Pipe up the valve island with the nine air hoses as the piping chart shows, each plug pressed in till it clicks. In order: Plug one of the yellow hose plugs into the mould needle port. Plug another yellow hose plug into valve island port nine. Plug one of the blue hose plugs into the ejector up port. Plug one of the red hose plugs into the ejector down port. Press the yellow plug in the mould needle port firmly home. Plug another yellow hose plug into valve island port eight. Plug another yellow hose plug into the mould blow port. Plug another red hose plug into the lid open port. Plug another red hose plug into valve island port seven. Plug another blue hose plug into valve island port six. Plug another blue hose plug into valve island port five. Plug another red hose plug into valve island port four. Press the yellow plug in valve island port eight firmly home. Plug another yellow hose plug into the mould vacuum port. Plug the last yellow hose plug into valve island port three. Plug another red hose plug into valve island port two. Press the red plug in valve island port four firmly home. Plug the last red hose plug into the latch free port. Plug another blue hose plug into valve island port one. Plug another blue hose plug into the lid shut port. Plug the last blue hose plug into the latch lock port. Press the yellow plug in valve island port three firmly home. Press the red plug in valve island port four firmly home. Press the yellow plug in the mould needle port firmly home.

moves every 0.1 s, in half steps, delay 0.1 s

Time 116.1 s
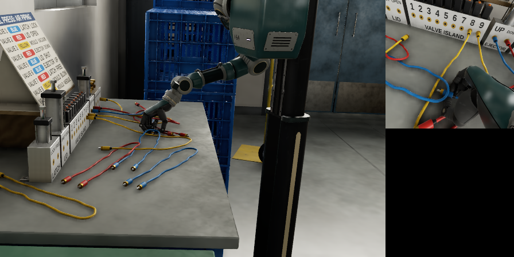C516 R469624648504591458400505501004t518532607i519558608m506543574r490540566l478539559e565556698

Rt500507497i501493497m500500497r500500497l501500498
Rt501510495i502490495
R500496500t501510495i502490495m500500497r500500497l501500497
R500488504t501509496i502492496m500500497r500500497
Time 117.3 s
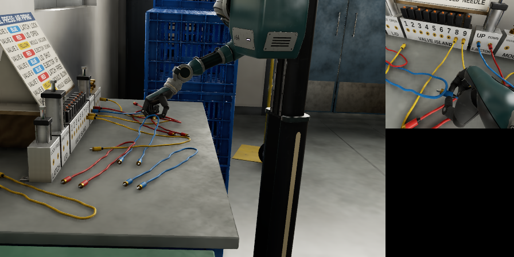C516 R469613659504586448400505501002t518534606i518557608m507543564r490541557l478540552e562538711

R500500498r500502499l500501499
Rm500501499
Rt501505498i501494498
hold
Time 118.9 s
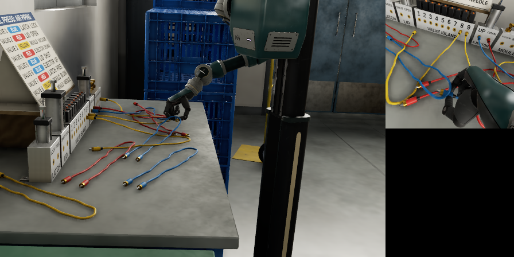C516 R491614663505590457400501491002t517534606i519556608m507545563r490543556l478542551e586538695

R540508504504428504500t502519489i503483489e484534491
R534516502502432504500t503521487i504480486e477546489
R528524501502442502500t504524485i505478484e475548487
R516538501502462502500t504526482i505476481e477552477
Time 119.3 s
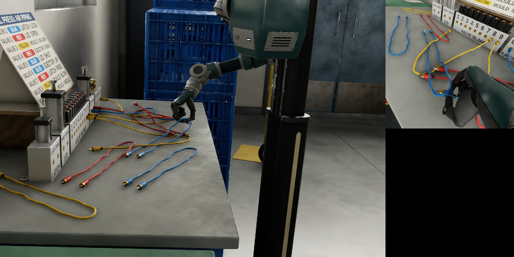C516 R499617665521591465415499448001t517534606i519556608m507545563r490543556l478541551e584543693

R506542498502482500500t504528480i506475479e485548471
R502530496t504525484i506477483r500500499l500501499e491532480
Rt503521487i504480486m500501498r500501498
R500502498t502517491i503484490l500501498
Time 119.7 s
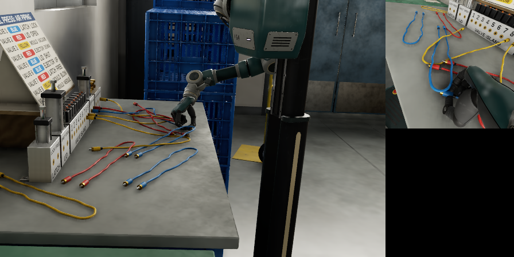C516 R501624665524592468422499438001t517535606i518556608m507545562r490543556l478542551e581552688

Rt502515492i503486491l500500499
Rm500500501
hold
Rt502514492i502486492m500499502r500499501l500499501
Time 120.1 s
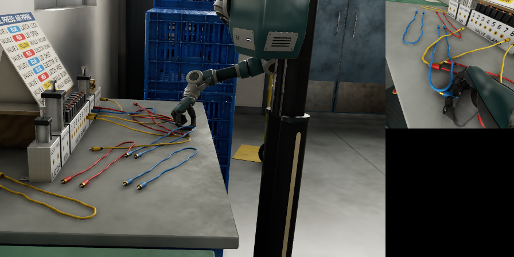C516 R501624665524592468422499438002t517534607i519556608m507546561r490544554l477542549e581552688

Rt501508496i501493495m500498504r500500503l501498502
Rt501499500i499504499m500498508r500497508l502497505
Rt501493501i498510499m500499510r500498506l501498506
Rt501491502i499511500m500500509r500498508
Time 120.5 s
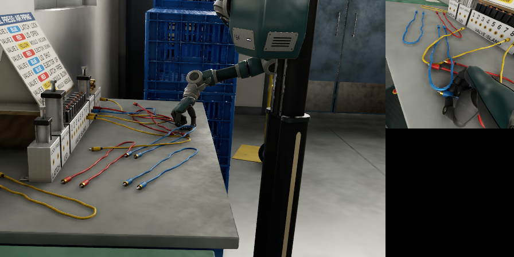C516 R501624665524592468422499438003t517534607i518559608m507544567r490542559l479540553e581552688

Rt500492501i499509500m500499504r500499505l500500503
Rt499496499i499503500m500500502r500499503
Rr500500502l500500502
R498496498r500500501
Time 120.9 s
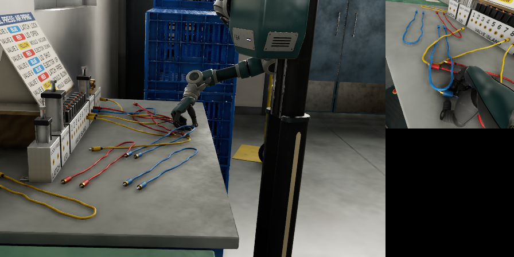C516 R501624665524592469422499438016t517525607i517568608m507543574r490540565l478539557e581552688

R498480498t500501500i500499500l500500502
R496466502e504502492
R492456508e503512484
R487458513l501500501e497522480
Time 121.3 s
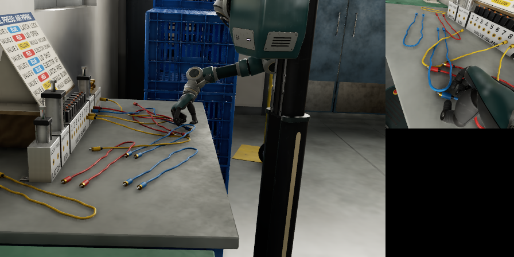C516 R500619665524592469422499438015t517526607i517567607m507544574r490540566l478539559e582552688

R485464517e491520488
R485474515e488512497
hold
R496494500
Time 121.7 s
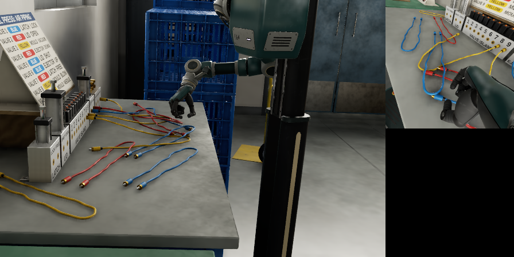C516 R498613669524592469422499438014t517526607i517567607m507544574r490540566l479539559e581555685

hold
hold
R489498471504510494500t500501500i500499500
R479496445509522486500t500502499
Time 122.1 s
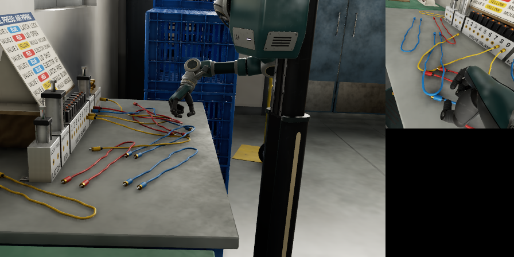C516 R497612669524592469422500438014t517526607i517567607m507544574r490540566l479539560e581555686

R466492412513534479500t501505498i501495498m500500498r500500498l500500498
R461490396513542475500t500501500i500499500m499500500r500500499l500499500e479542469
R454488382511548477500r499500500l500500501e469546471
R452490378507550482500t500498501m500500501r500500501l500500501e464550466
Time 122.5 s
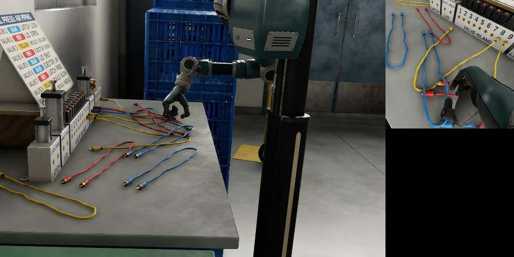C516 R491611651531590469410516459010t517529606i518564607m506543573r490540565l479539559e579560682

R452492376503552488500e459544474
R452494376500552494500i500501500e457542474
R454494376500552502500e455540472
R454496376500552508500e458544454
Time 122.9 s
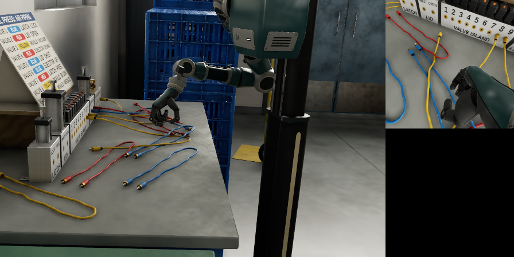C516 R481609627525589461403524492012t517528606i517566607m506543574r490540566l479539560e571569676

R454500376501554516500e465546436
R456500378503552522500e468542424
R461504388505546526500e472536425
R467508404507538526500e469530432
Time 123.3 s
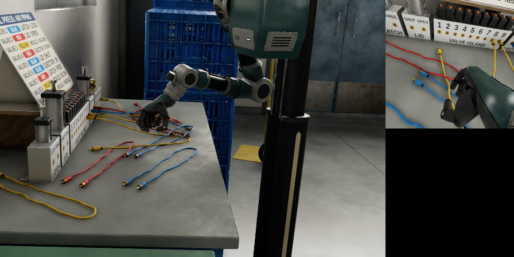C516 R471609602500590457404513526012t517528606i517567607m506543574r490540566l479539559e563578664

R475520433507528520500e470522459
R484528459503518512500e473514483
R493524482502508506500e484506497
Re494502502
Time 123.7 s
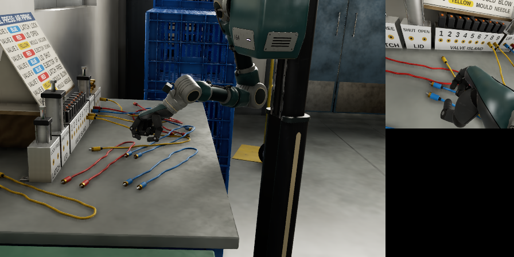C516 R466612590483591461409501542012t517528606i517566607m506543574r490540566l479539559e557583655

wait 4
R502500500
hold
R502498500
hold
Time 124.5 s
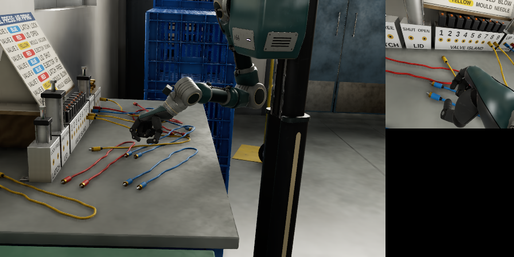C516 R466614590482591462410500543012t517528606i517566607m506543574r490540566l479539559e557583655

hold
hold
R497510484504500506500e486502503
R491522470505500512500e470506507
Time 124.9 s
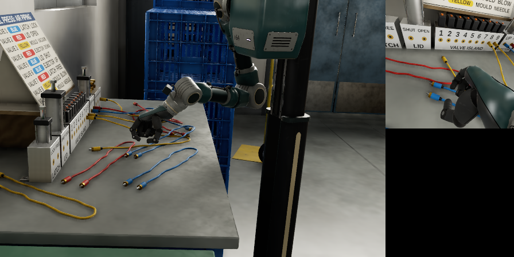C516 R466613590482591462410500543012t517528606i517567607m506543574r490540566l479539559e557583655

R488530465507498514500e458508508
R489534471505498512500e457508510
R495534482e465506510
R498530490502500504500e473504511
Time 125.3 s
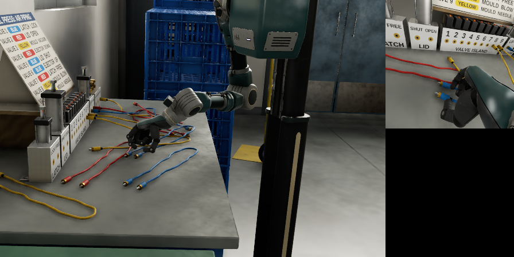C516 R463620584474590465410490542012t517528606i517566607m506543574r490540566l479539559e550584656

R502518494e479500511
R506508494e481500511
R508504496e483500513
R508504496e485500513
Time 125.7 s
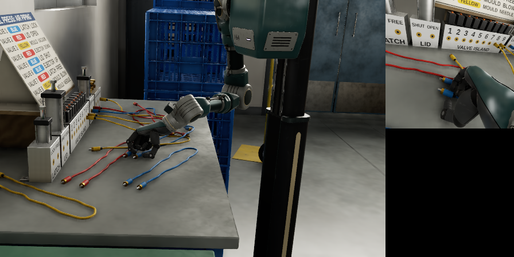C516 R463623583473590466410489542012t517528606i518566607m506543574r490540566l479539559e545584658

R508504496e485498511
R508506494i500499501e486498509
R504506496e490500508
R502506498
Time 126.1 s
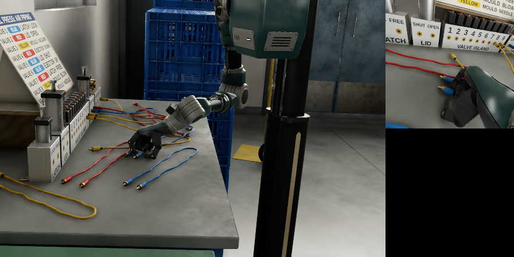C516 R465623583473590466410489542012t517528606i517567608m506543574r490540566l479539559e542584661

hold
R500506498
Rt500499501
hold
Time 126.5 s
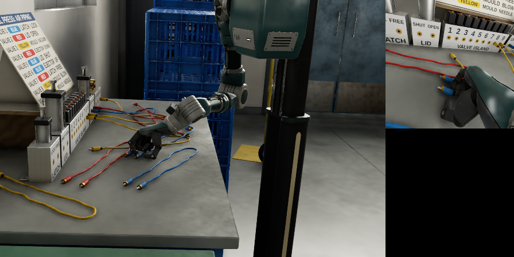C516 R465623583473590466410489542012t518528606i518566608m506543574r490540566l479539559e542584661

hold
Rt499498501i499500500
hold
hold
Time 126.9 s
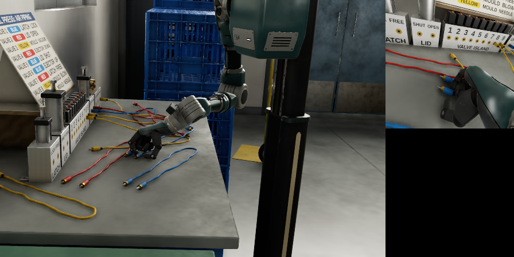C516 R465623583473590466410489542012t518528606i517566608m506543574r490540566l479539559e542584661

hold
Rt500501501i500497500
Rt500504501i501495500
hold
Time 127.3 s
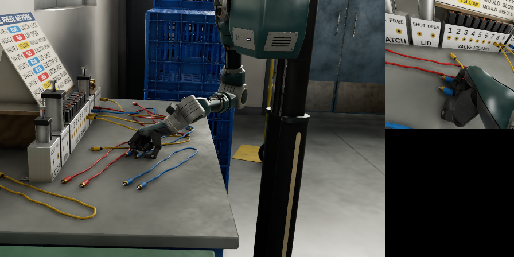C516 R465623583473590466410489542011t517528606i517565608m506543574r490540566l479539559e542584661

Ri501495500
Rt499502500i500495500
Ri500495500
Rt499502501i500497500
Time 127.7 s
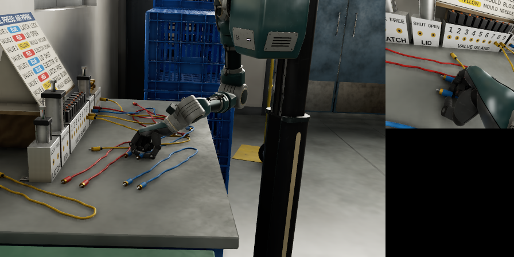C516 R465623582473590466410489542004t518533606i518559608m506543574r490540566l479539559e542584661

Rt499500500i501498499
Rt500504498i501495496m500500498r500500498l500500498
Rt501507496i502491494m500500497r500500497l501500497
R500502500t501508496m500500497
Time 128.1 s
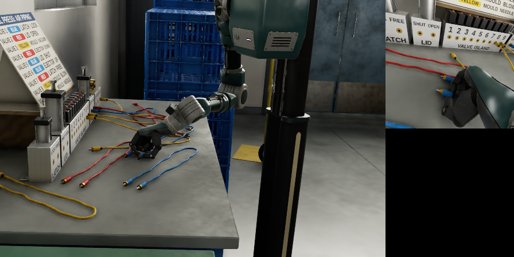C516 R465624582473590466410489542002t518533605i519558607m507544573r490540565l479539559e542584661

R500494500t501509497i502490496m500500497r500500497l501501497
R502484502t500509497m500500497r500500497
R504470502494500502500t500505498i501493497m500500497l500500498
R504460504488498505500t500503498i500496498m500500497r500500497l500500498
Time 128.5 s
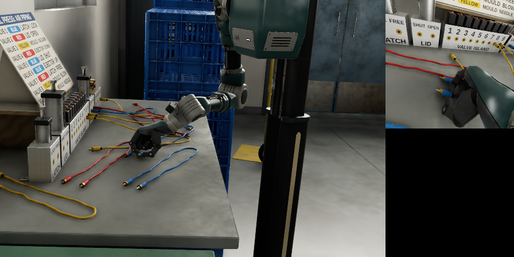C516 R465622583473590466410489542002t518534606i520557608m507544569r490540561l479540555e542584661

R504456506486498507500m500500497l500500498
R504458506488498507500m500500497r500501497l500501498
R504472504m500500497l500501498
hold
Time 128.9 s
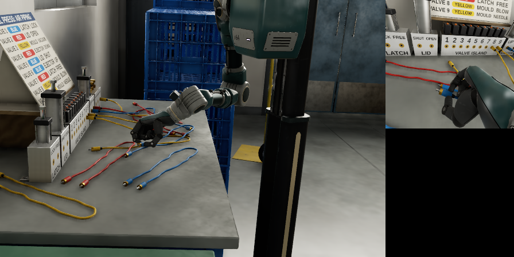C516 R465613584470585458410489542002t518534606i519557608m507544565r491541558l479540553e544583665

Rm500501498r499501498l500501499
hold
hold
Rr500502499
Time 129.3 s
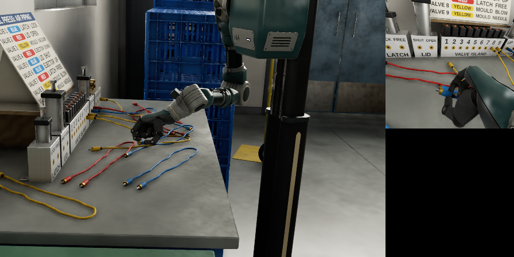C516 R465613584470585457410489542002t518534606i519557608m507545563r490542556l478541551e544583666

hold
hold
hold
hold
